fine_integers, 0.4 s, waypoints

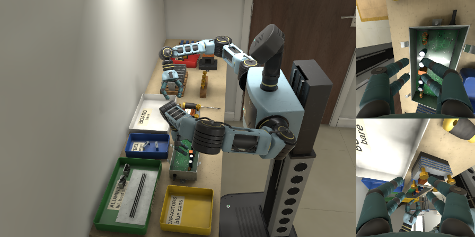R 432 -314 142, -11 56 -82, -98 -20 0, 46, tips 18 -31 131, 19 31 131, -19 31 131, -19 -31 131. L 369 42 106, -34 6 -94, 92 -17 -34, 25, tips 19 21 131, 19 -20 131, -19 -20 131, -19 20 131. Base. Camera 413 996 1069, 0 -77 -64, -100 4 -5
43180,-31420,14171,-20706,16968,6485,4639,1814,-3132,13119,1857,3126,13107,-1857,3118,13120,-1857,-3073,13108,36934,4167,10631,-21976,-18256,3274,2458,1865,2054,13095,1857,-2024,13099,-1857,-2014,13105,-1857,2011,13091,0,0,0

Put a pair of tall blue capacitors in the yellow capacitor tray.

43184,-31438,14170,-20709,16974,6481,4632,1817,-3128,13123,1857,3139,13182,-1857,3088,13144,-1857,-3090,13113,36870,4290,4211,-21943,-18241,3166,2512,1865,2100,13099,1857,-2084,13113,-1857,-2070,13119,-1857,2099,13115,2,-13,1
